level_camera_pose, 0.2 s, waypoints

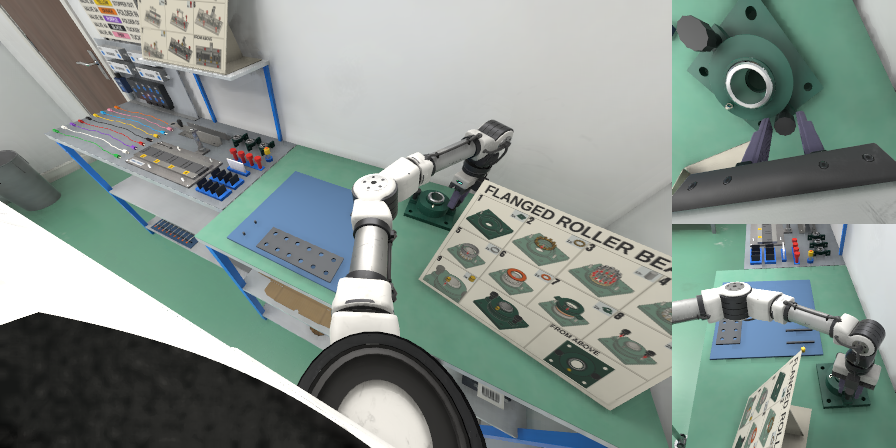R 392 512 526, 0 100 -1, 81 0 58, 35. Base. Head 26 50. Camera 1431, 0 77 64, 100 0 0
R598628381500600499581500558035 B500500500 E500500

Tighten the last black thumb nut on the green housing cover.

R598628382500600500544500590035 E499500
